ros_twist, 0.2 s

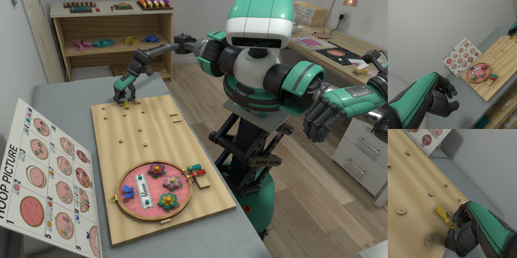R 437 -428 838, 0 0 -100, 99 -17 0, 9, tips 17 30 106, 18 64 108, 6 43 74, -10 40 66, -22 39 60. L 440 382 1157, 20 -16 -97, -77 59 -26, 12, tips 15 -33 125, 21 -60 125, 4 -60 126, -12 -61 122, -28 -63 109. Base. Camera 969 501 1504, -58 -53 -61, -71 70 6

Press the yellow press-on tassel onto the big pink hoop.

right_twist: {linear: {x: 0.000, y: 0.000, z: 0.000}, angular: {x: 0.00, y: 0.00, z: 0.00}}
right_gripper: {position: 0.001}
right_thumb: {thumb_x: 0.000, thumb_y: 0.012, thumb_z: 0.000}
right_index: {index_x: 0.000, index_y: -0.014, index_z: -0.002}
right_middle: {middle_x: 0.000, middle_y: 0.000, middle_z: 0.000}
right_ring: {ring_x: 0.000, ring_y: 0.000, ring_z: 0.000}
right_little: {little_x: 0.000, little_y: 0.000, little_z: 0.000}
left_twist: {linear: {x: 0.000, y: 0.000, z: 0.000}, angular: {x: 0.00, y: 0.00, z: 0.00}}
left_gripper: {position: 0.012}
left_thumb: {thumb_x: 0.000, thumb_y: 0.000, thumb_z: 0.000}
left_index: {index_x: 0.000, index_y: 0.000, index_z: 0.000}
left_middle: {middle_x: 0.000, middle_y: 0.000, middle_z: 0.000}
left_ring: {ring_x: 0.000, ring_y: 0.000, ring_z: 0.000}
left_little: {little_x: 0.000, little_y: 0.000, little_z: 0.000}
cmd_vel: {linear: {x: 0.000, y: 0.000}, angular: {z: 0.00}}
